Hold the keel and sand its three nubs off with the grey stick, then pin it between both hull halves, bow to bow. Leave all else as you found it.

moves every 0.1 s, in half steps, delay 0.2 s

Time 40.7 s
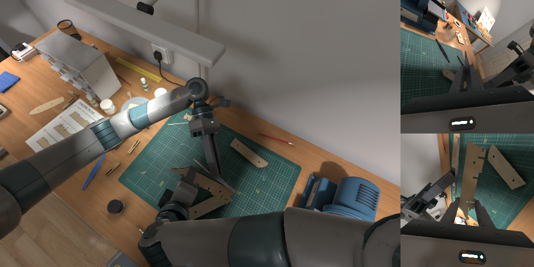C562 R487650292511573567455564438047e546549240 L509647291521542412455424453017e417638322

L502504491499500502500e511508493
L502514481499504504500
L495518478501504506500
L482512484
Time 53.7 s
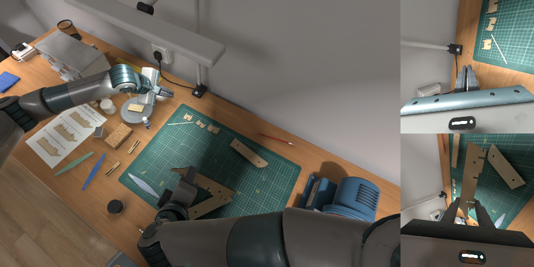C562 R487650292511573567455564438047e547549240 L466665385539583540469553421004e360616329

L552492454514580547500
L557496451514580544500
L562498447512582543500
L567502444511582541500
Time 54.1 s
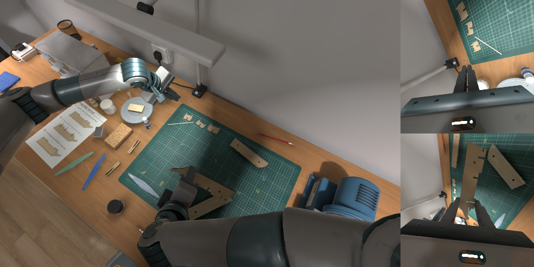C562 R487650292511573567455564438047e547549240 L474664379532589532427545448004e371613334

L574504441507582539500
L579508438506584538500
L586512433504584534500
L590514428504584531500
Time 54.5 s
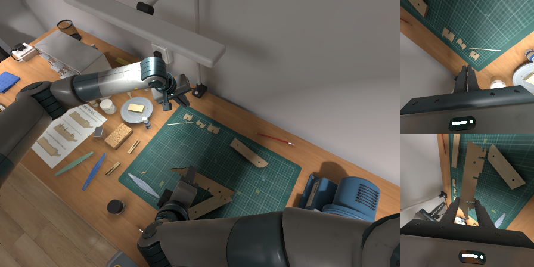C562 R487650292511573567455564438047e546549240 L483665371525593525406530484004e381612337

L596518423502582530500
L602522422501580528500e632504494
L610526419499580524500e641506486
L615530415497576523500
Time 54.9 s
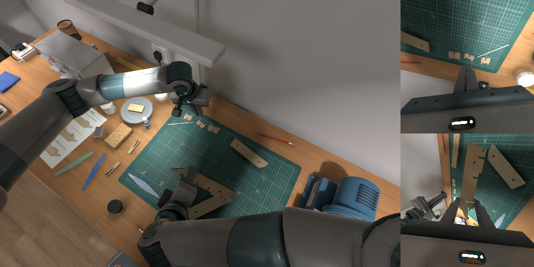C562 R487650292511573567455564438047e546549240 L500669359517597515406511533004e404612339

L619536410497574520500
L623538408496568518500
L616540414496560512500
L606536423495550509500
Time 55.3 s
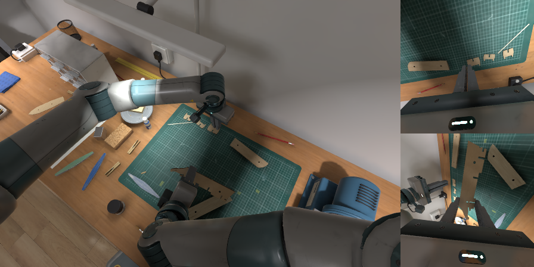C562 R487650292511573567455564438047e546549240 L518675346509599508427502568004e427612335

L583528440498536506500
L560518456499526504500
L535510472
hold
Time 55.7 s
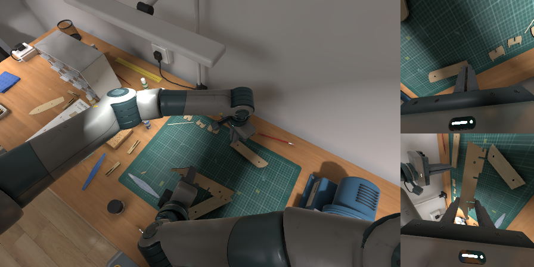C562 R487650292511573567455564438047e546549240 L533680335506600504444500583004e444612329

L505500494
hold
hold
L500500497
L500504497
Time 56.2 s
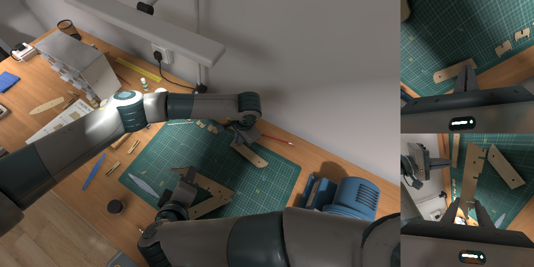C562 R487650292511573567455564438047e546549240 L535681334506600504447500585004e446612328

L498506496500502500500
L498508496
L498508496
L500506497
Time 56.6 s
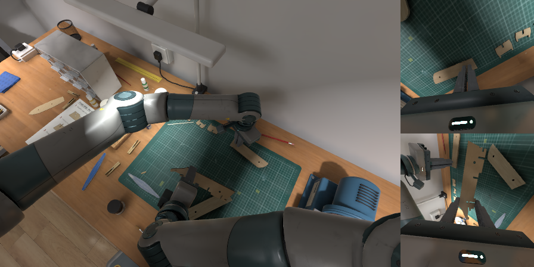C562 R487650292511573567455564438047e546549240 L535682334506600503447500585004e446612327

L501506498
L501504498
L501504498
L501502498
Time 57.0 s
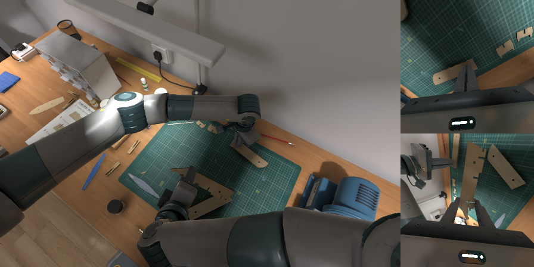C562 R487650292511573567455564438047e546549240 L535683334506600503448500585004e446613327

L503500500
L503500500501500498500e505508494
L503502500505500494500
L501500498508500486500
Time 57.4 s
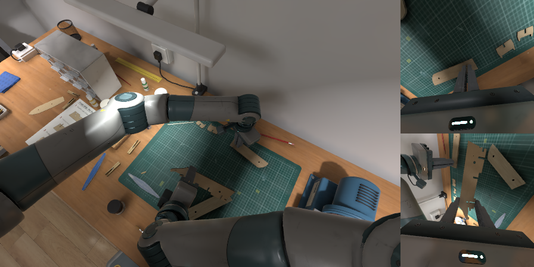C562 R487650292511573567455564438047e546549240 L535684334506600503448500585004e446613327

L498500499515500478500
L498500499517500472500
L497500498519500469500
L495500496519500466500
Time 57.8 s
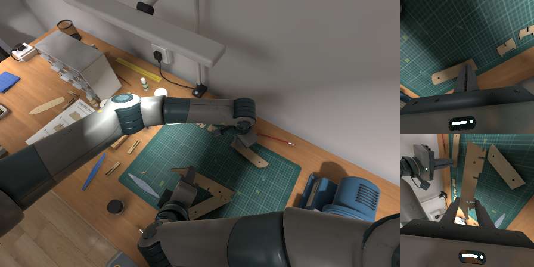C562 R487650292511573567455564438047e546549240 L536684334515598510448500585004e440616328

L495500496520500468500
L497502495520500468500
L497502495520500468500
L497500495520500468500
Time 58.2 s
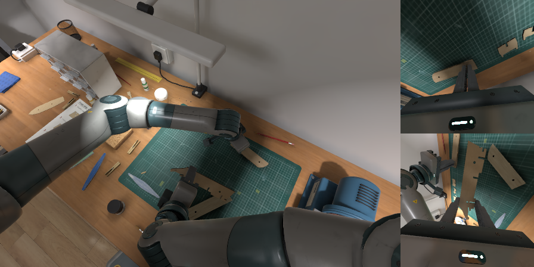C562 R487650292511573567455564438047e546549240 L535684334532593520448500585004e429621330

L497498495515500474500
L497496495509500482500
hold
hold
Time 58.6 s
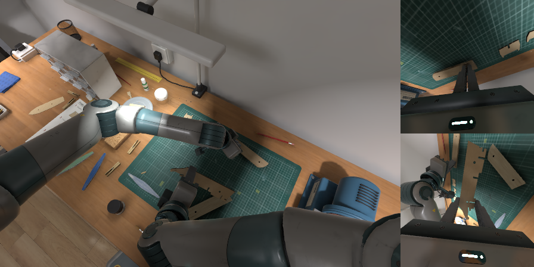C562 R487650292511573567455564438047e546549240 L534685334544585528447500585004e422625330

hold
hold
L500498497500500500516
hold
hold
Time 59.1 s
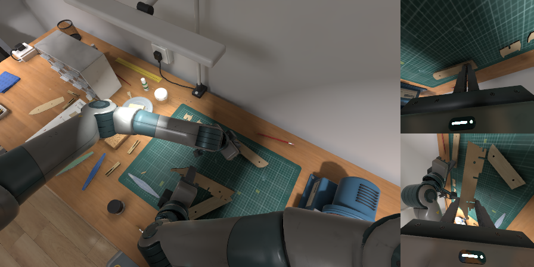C562 R487650292511573567455564438047e546549240 L534685333547584528447501585004e419626330

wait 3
L498492499
L497486498
L492476501498496499500
L482468506497492495500e483498505
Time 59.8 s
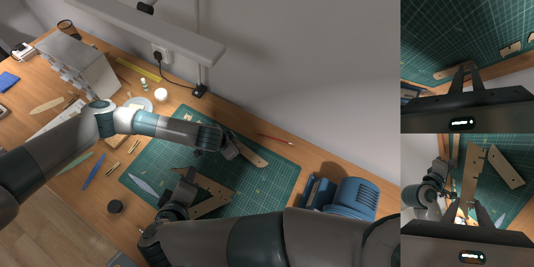C562 R487650292511573567455564438047e546549240 L534685333547584528447501585020e419626330

L466464517490480490500e462502506
L449466526484470485500e442506505
L430472537475456477500e416512503
L417480541467444474500
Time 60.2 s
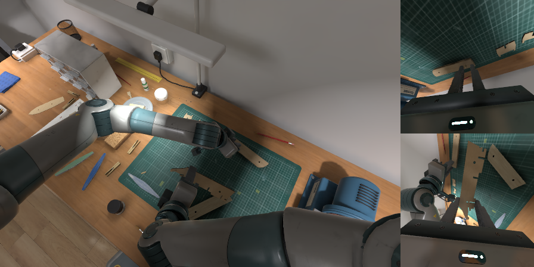C562 R487650292511573567455564438047e546549240 L531680335548583529443505582020e414625331

L406490535461438469500
L401492529458434467500
L400496518456432465500
L399498509456432465500
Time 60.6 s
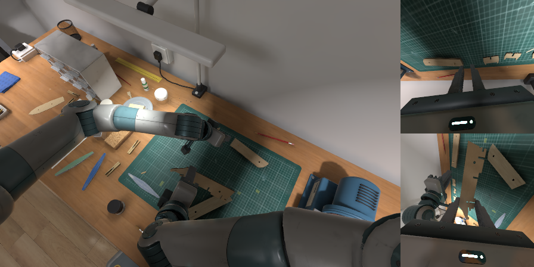C562 R487650292511573567455564438047e546549240 L518677341551581528424527559020e397628330

L400500500456432465500
L400502495456434465500
L399502489453434466500
L398502484452436464500
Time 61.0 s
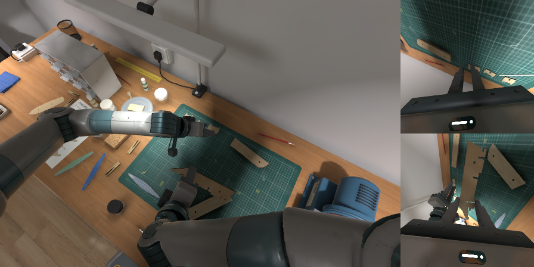C562 R487650292511573567455564438047e546549240 L502677343556578529417552519020e378632325

L401502478452436464500
L401504473450438466500
L402506469450438466500
L403506464449440465500e390502426
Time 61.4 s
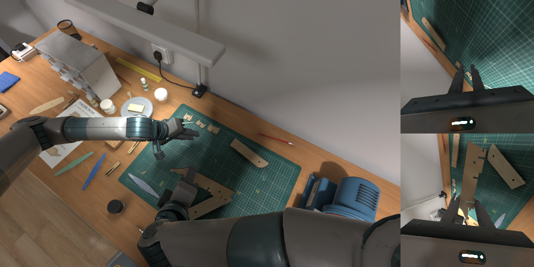C562 R487650292511573567455564438047e547549240 L487678341560574529430567475020e359632317

L404508460449440465500
L405508456446440465500
L404508450446440465500
L405508446446442465500
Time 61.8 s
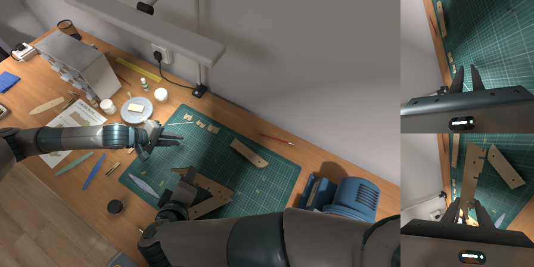C562 R487651292511573567455564438047e547550240 L473679336564571529453566441020e346632309

L406510439445444467500
L406512431445444467500
L409514421445446467500
L413516414446446468500
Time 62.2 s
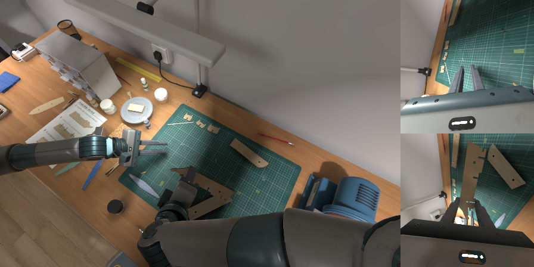C562 R487650292511573567455564438047e547550240 L456681327569567528492546411020e326632287

L421516413449452470500e448514314
L432514416457458474500e463510323
L449512429465468480500e476504359
L464508446476478486500e484498401
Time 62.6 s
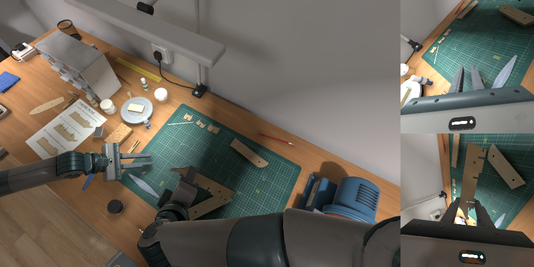C562 R487650292511573567455564438047e547549240 L443683314572563529524516404020e316634258

L482504468486486492500e493498444
Le497498475
L498500493
hold
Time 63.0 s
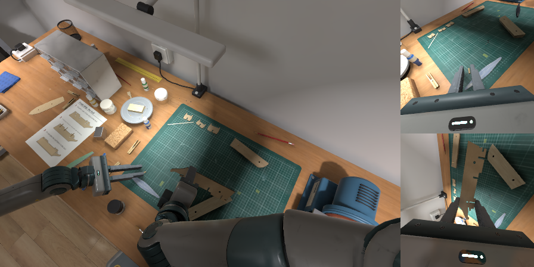C562 R487650292511573567455564438047e547550240 L437685306573562529536501407020e314634246

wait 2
L501500498
L502504497500502500500
L504508498
L504510498
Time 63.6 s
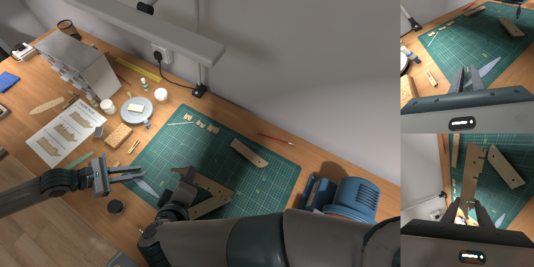C562 R487650292511573567455564438047e547550240 L437685306573562530537501407020e314634245

L504510498
L504510498
hold
hold
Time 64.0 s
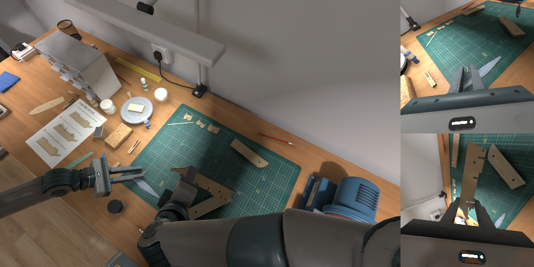C562 R487650292511573567455564438047e547550240 L438687306573561529536500407020e314635246

hold
L500500497499500502486
hold
hold
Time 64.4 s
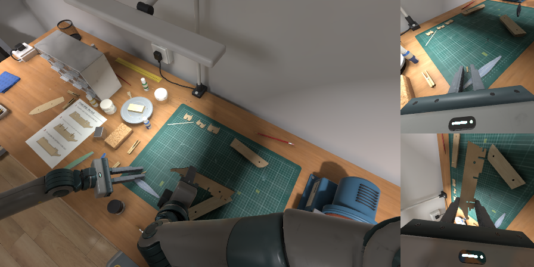C562 R487650292511573567455564438047e547550240 L438688306573561529536500407020e315635246

L500500497500500500500
hold
hold
hold
L500500497500500500497
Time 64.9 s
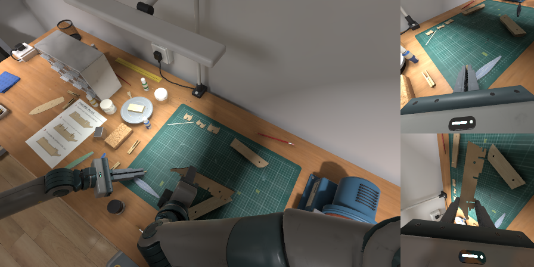C562 R487650292511573567455564438047e547550240 L438688306573562529536500407005e315635246

hold
hold
hold
hold
hold
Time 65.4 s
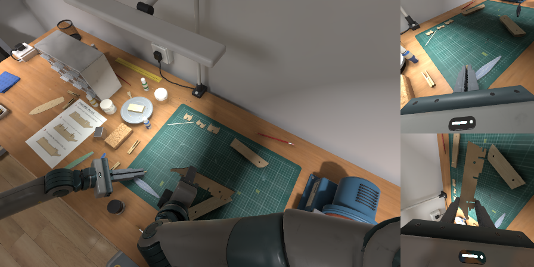C562 R487650292511573567455564438047e547550240 L438688306574561529536500407004e315635246

L500494497
L500486500
L504476508502502501500
L510468523505506504500
L520466549509512507500
L533468574516518512500
L548478604524524519500
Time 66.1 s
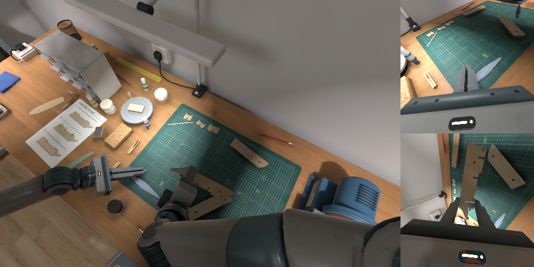C562 R487650292511573567455564438047e547550240 L439685308573562528535501406004e315635251

L563486624530530524500e555488689
L574492632535538527500e570476705
L581492630536542531500e586476695
L582492618538546533500e596478672
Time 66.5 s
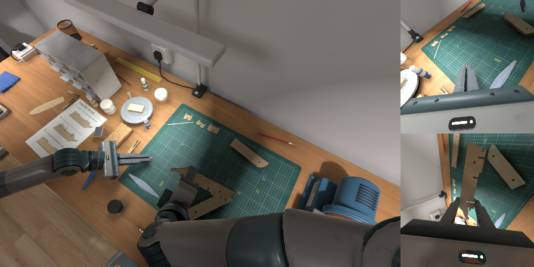C562 R487650292511573567455564438047e547550240 L445682321571565527524513404004e319635269

L584492607540548534500
L585492592540552534500
L587494584540554534500
L591494572540556534500
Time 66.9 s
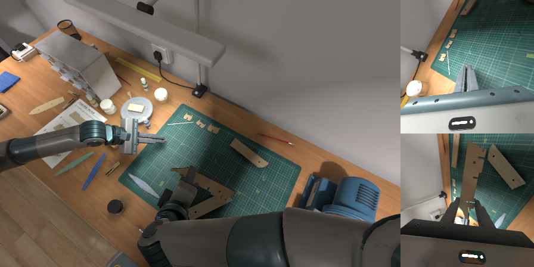C562 R487650292511573567455564438047e547549240 L460681342565572524493537407004e337631303

L596494566540560534500
L601494556540564534500
L605494547540568534500
L607494539538570535500
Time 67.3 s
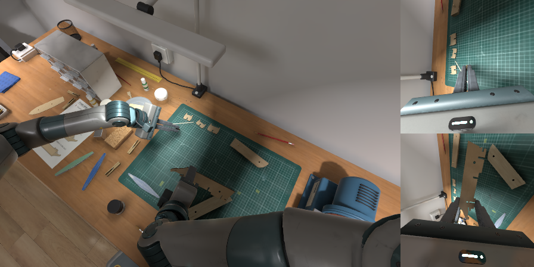C562 R487650292511573567455564438047e547549240 L472681353559578521462550422004e351630315

L609494530537572534500
L608494521535574533500
L607494513534576534500
L607494503532576533500
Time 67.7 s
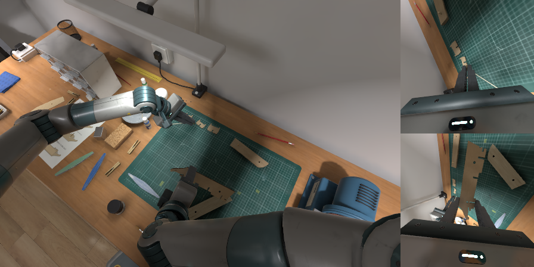C562 R487650292511573567455564438047e546549240 L491681361549585517425552458004e379629328

L607494493531578532500
L608494483528578529500
L607494475525580530500e649472508
L605494463523580529500
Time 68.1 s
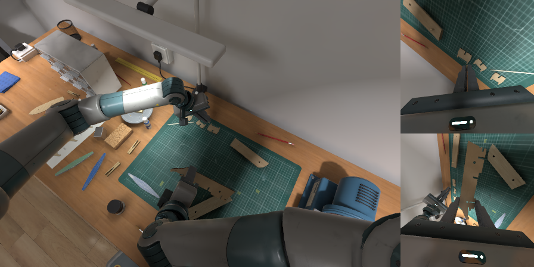C562 R487650292511573567455564438047e546549240 L508681362540591513408540502004e402624333

L606494453523582529500
L603494441520582526500
L601494430517582526500
L600496416514580524500
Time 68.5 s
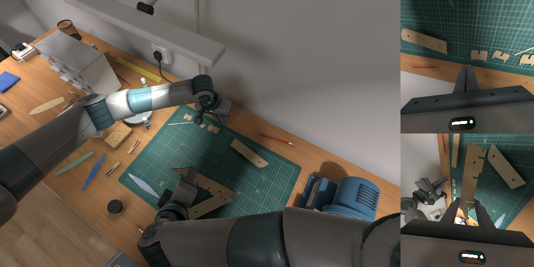C562 R487650292511573567455564438047e546549240 L523681358532594509412525541004e418621333

L598496401513578523500
L590496385511574521500
L584496370508572519500e623482441
L574496367506564518500
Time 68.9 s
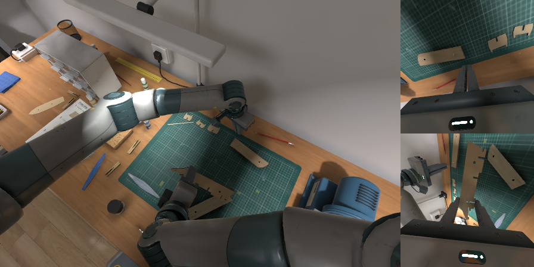C562 R487650292511573567455564438047e546549240 L541681344521598505440508580004e445614327

L563498369503556515500
L548498390501542511500
L532498414501530508500
L519498444
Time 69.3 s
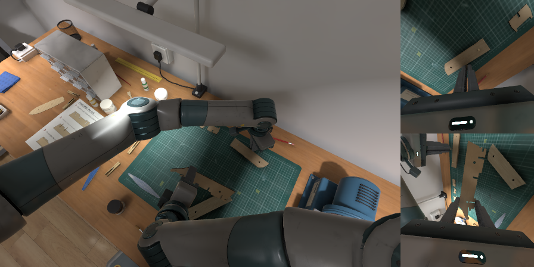C562 R487650292511573567455564438047e546549240 L553681324512599503471501596004e460612319

hold
L503498487500504500500
hold
hold
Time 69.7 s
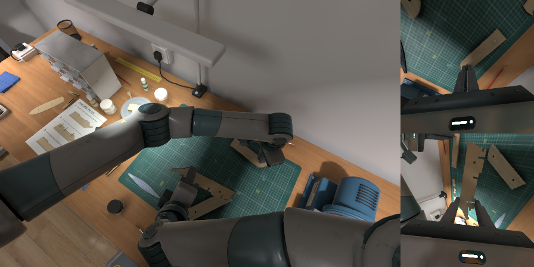C562 R487650292511573567455564438047e546549240 L556681315510599502480500598004e464611316

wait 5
L497498500
L496500502
L498502503
L498504503
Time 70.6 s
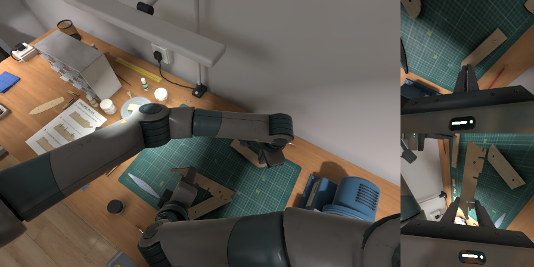C562 R487650292511573567455564438047e546549240 L556681315510599502481500598004e464611316

L499504502500498500500
L498504499
L498504499
L501504498
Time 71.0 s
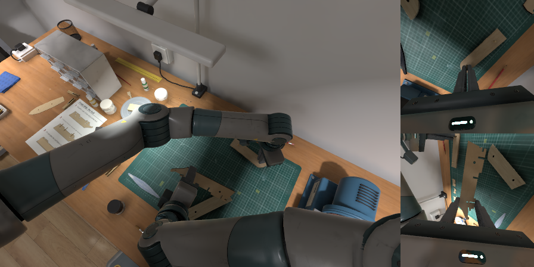C562 R487650292511573567455564438047e546549240 L556682316510599502481500598004e464611316

hold
L501502498
L501500498
L503500500501500498500
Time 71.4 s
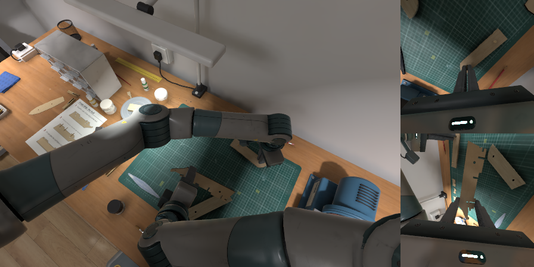C562 R487650292511573567455564438047e546549240 L556683316510599502480500598004e464612315

L503500500502500491500
L500500500505500484500
L497500500505500474500
L497500498506500469500
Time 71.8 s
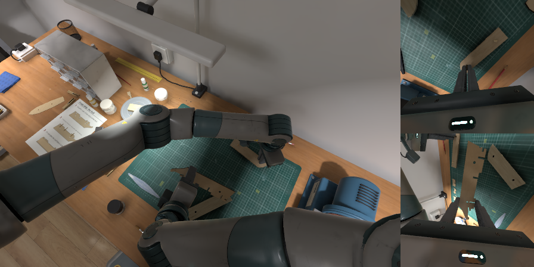C562 R487650292511573567455564438047e546549240 L557683316512599502480500598004e462613316

L494500498507500465500e425544527
L495500496507500462500
L495500496507500462500
L494500498507500462500
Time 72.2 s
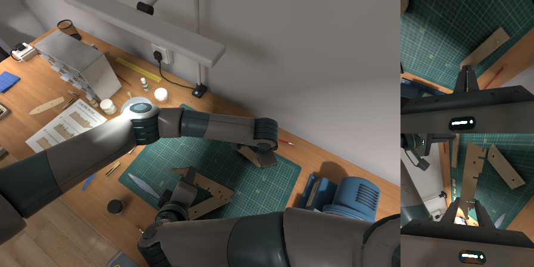C562 R487650292511573567455564438047e546549240 L556683316528596506480500598004e451619321

L492500497507500462500
L492498497507500465500
L494498495506502469500
L495496496505502478500
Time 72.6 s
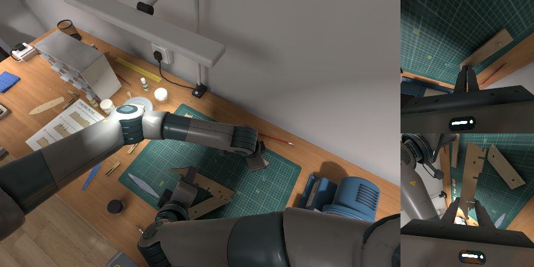C562 R487650292511573567455564438047e546549240 L555684316547588510480500598004e438625324

hold
L498498496501500493500
L500498497
hold
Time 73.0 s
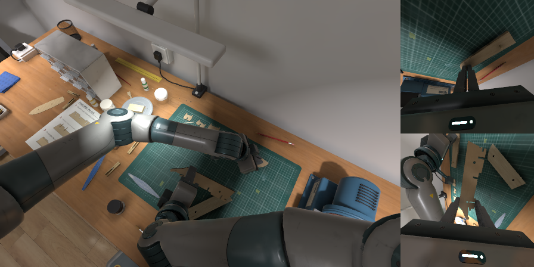C562 R487650292511573567455564438047e546549240 L555683316557581511481500598004e433628324

hold
L500498497502500501516
hold
hold
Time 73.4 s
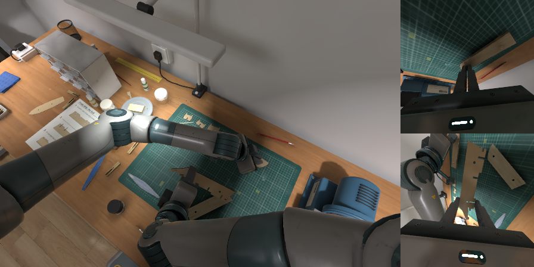C562 R487650292511573567455564438047e546549240 L555683316558581511480500598005e432629324

L500498497500500500500
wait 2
L497492498
L497486498
R509500495500502500500 L493476499
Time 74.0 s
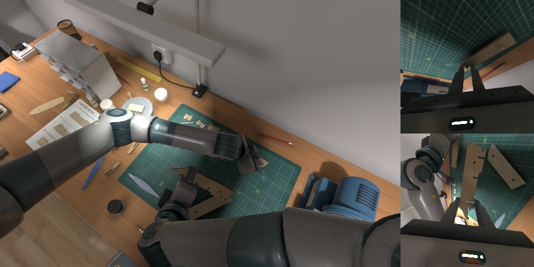C562 R487650292511573567455564438047e546549240 L555683315557581511480500598020e432629324

R522502492500506503500 L490470503
R550506486501512508500 L485466509
R577508479500520516500 L482468514501502498500
R611512473500528523500 L480474520
